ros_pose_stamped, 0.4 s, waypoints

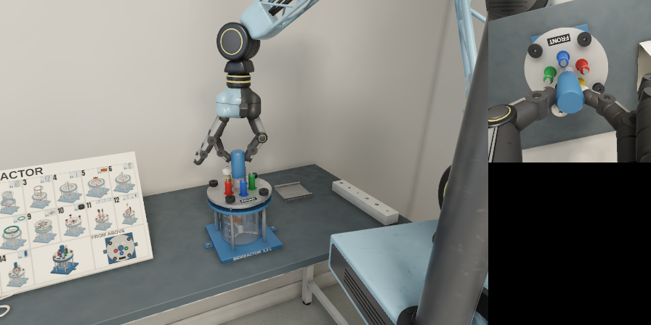R 460 365 265, 0 6 -100, 9 99 6, 30, tips 0 -28 175, 30 103 173, 0 26 177, -30 101 174. Base. Camera -278 473 535, 92 -15 -37, -18 -98 -4
pose: {position: {x: 0.4600, y: 0.3651, z: 0.2654}, orientation: {x: 0.044, y: 0.999, z: 0.028, w: 0.001}}
gripper: {position: 0.0303}
thumb: {thumb_x: 0.0000, thumb_y: -0.0281, thumb_z: 0.1747}
index: {index_x: 0.0303, index_y: 0.1029, index_z: 0.1735}
middle: {middle_x: 0.0000, middle_y: 0.0255, middle_z: 0.1770}
ring: {ring_x: -0.0303, ring_y: 0.1011, ring_z: 0.1745}
base: {forward: 0.0000, left: 0.0000, turn_left: 0.000}

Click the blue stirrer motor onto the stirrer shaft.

pose: {position: {x: 0.4595, y: 0.3645, z: 0.2583}, orientation: {x: 0.044, y: 0.999, z: 0.028, w: 0.001}}
gripper: {position: 0.0154}
thumb: {thumb_x: 0.0000, thumb_y: 0.0078, thumb_z: 0.1572}
index: {index_x: 0.0303, index_y: 0.1080, index_z: 0.1700}
middle: {middle_x: 0.0000, middle_y: -0.0267, middle_z: 0.1461}
ring: {ring_x: -0.0303, ring_y: 0.1074, ring_z: 0.1697}
base: {forward: 0.0001, left: 0.0000, turn_left: 0.000}
